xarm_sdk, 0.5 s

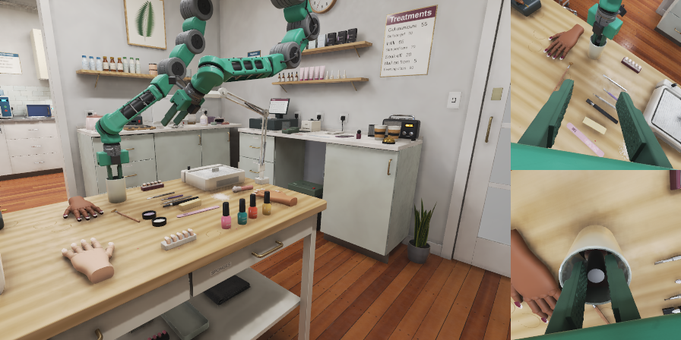R 434 -322 834, 0 0 -100, -95 30 0, 24. L 391 -23 1099, 11 -71 -69, -99 -15 0, 56. Base. Camera 1090 760 1174, -83 -51 -24, -52 85 1
right.set_servo_cartesian([434.3, -322.3, 833.9, 179.9, -0.2, -107.6])
right.set_gripper_position(199)
left.set_servo_cartesian([391.2, -23.1, 1098.5, 179.8, -46.0, -81.0])
left.set_gripper_position(456)
base.move(0.0, 0.0, 0.0)

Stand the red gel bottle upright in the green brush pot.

right.set_servo_cartesian([434.6, -322.6, 838.6, 180.0, -0.1, -107.7])
right.set_gripper_position(238)
left.set_servo_cartesian([391.1, -23.1, 1098.7, 179.8, -46.0, -80.9])
base.move(0.0, 0.1, 0.0)
